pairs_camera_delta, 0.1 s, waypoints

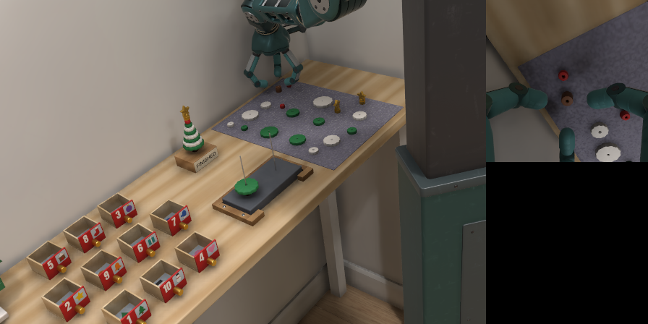R 84 -196 1552, 17 81 56, -12 58 -81, 48, tips 0 -32 137, 28 16 137, -28 16 137. Base. Camera 1592, -17 -81 -55

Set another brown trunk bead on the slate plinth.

position x=+1 y=+7 z=+5 rotation rx=+0.1 ry=-0.1 rz=+0.0 grip=-11 thumb thumb_x=+0 thumb_y=+8 thumb_z=-1 index index_x=-7 index_y=-4 index_z=-1 middle middle_x=+7 middle_y=-4 middle_z=-1 | base forward=+1 left=+0 turn_left=+0.0
